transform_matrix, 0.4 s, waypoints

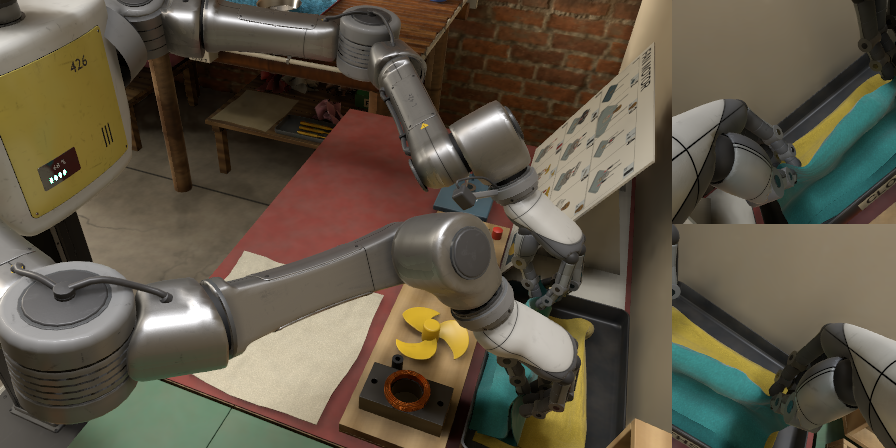R 830 -84 87, 3 5 -100, 100 3 3, 0, tips 18 49 132, 25 60 135, 6 57 134, -11 54 131. L 819 91 80, 3 -6 -100, -99 14 -3, 0, tips 19 -51 132, 29 -61 135, 7 -61 135, -11 -55 132. Base. Camera 784 -562 677, -30 72 -63, 92 39 1
right matrix: -0.036 0.999 0.032 0.830 0.998 0.034 0.055 -0.084 0.053 0.034 -0.998 0.087; gripper: 0.000; thumb: 0.018 0.049 0.132; index: 0.025 0.060 0.135; middle: 0.006 0.057 0.134; ring: -0.011 0.054 0.131
left matrix: -0.143 -0.989 0.026 0.819 -0.988 0.142 -0.055 0.091 0.051 -0.034 -0.998 0.080; gripper: 0.000; thumb: 0.019 -0.051 0.132; index: 0.029 -0.061 0.135; middle: 0.007 -0.061 0.135; ring: -0.011 -0.055 0.132
base: 0.000 0.000 0.000

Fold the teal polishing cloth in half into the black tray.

right matrix: -0.035 0.999 0.037 0.844 0.998 0.033 0.055 -0.084 0.053 0.039 -0.998 0.078; thumb: 0.021 0.075 0.118; index: 0.021 0.042 0.127; middle: 0.006 0.049 0.130; ring: -0.011 0.055 0.131
left matrix: -0.144 -0.989 0.027 0.833 -0.988 0.142 -0.056 0.091 0.051 -0.034 -0.998 0.072; thumb: 0.022 -0.075 0.118; index: 0.022 -0.043 0.127; middle: 0.006 -0.051 0.131
